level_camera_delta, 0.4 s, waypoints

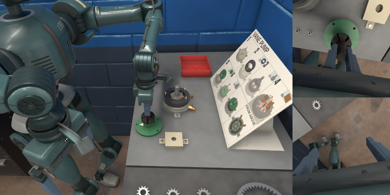R -180 391 235, 0 100 0, -37 0 -93, 110. L -25 543 551, -1 100 -1, -9 -1 -100, 20. Base. Camera 636, -4 66 75, 100 6 0

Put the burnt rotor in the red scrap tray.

R500500500500500500500 L508425514500497500481 B500500500
